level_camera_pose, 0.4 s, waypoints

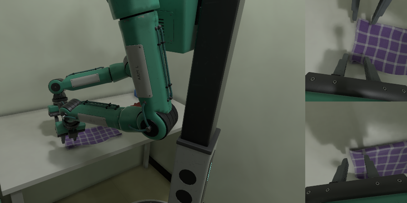R -386 559 911, 13 97 -19, 82 0 57, 38. L -328 555 817, -26 89 38, 83 0 56, 38. Base. Camera 603, 3 38 92, 100 -9 0
R403640478513597481582500557038 L418639454474589538583500556038 B500500500

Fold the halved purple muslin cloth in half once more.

R404645477514597481583499556038 L418644456474589538583500556038
